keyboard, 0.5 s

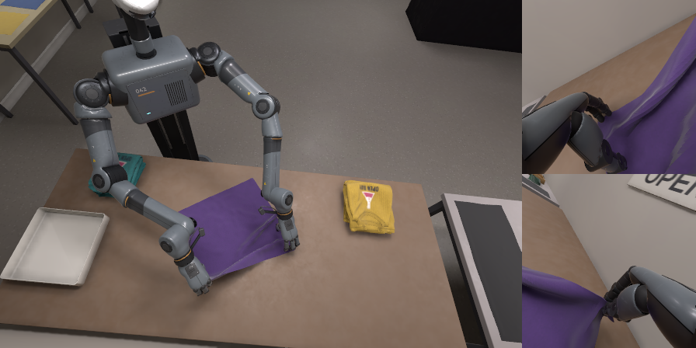R -124 969 90, 13 97 -19, 56 -23 -80, 0, tips 16 43 124, 24 53 126, 6 50 126, -13 48 121. L 173 1056 279, -1 100 -3, -42 2 91, 72, tips 17 -3 124, 28 -93 125, 6 -91 124, -17 -92 121. Base. Camera 1085, 6 87 49, 100 -7 0

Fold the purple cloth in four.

L> d8 s7 x23 thumb 0 -9 0 index -1 9 0 middle 0 6 0 ring 1 7 0
